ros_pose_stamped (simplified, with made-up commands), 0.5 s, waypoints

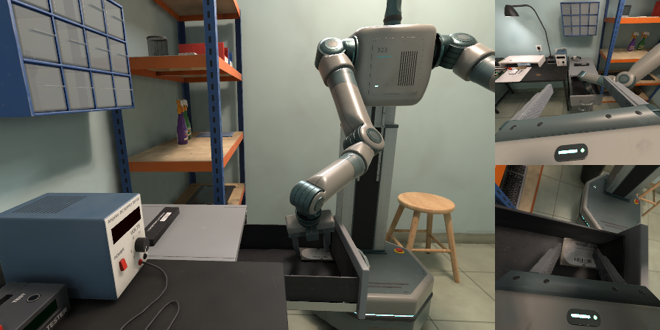R 483 -349 601, -49 15 -86, -1 99 17, 79. L 666 72 1103, -3 -95 -32, -99 -1 12, 128. Camera 1278 -481 1076, -97 -8 -24, -8 100 -2
right_pose: {position: {x: 0.4833, y: -0.3493, z: 0.6014}, orientation: {x: 0.025, y: -0.964, z: -0.082, w: 0.252}}
right_gripper: {position: 0.0789}
left_pose: {position: {x: 0.6659, y: 0.0725, z: 1.1025}, orientation: {x: 0.601, y: -0.544, z: 0.379, w: 0.446}}
left_gripper: {position: 0.1280}

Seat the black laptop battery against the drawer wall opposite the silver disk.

right_pose: {position: {x: 0.4831, y: -0.3468, z: 0.6025}, orientation: {x: 0.024, y: -0.964, z: -0.082, w: 0.252}}
left_pose: {position: {x: 0.6660, y: 0.0725, z: 1.1025}, orientation: {x: 0.601, y: -0.545, z: 0.379, w: 0.445}}
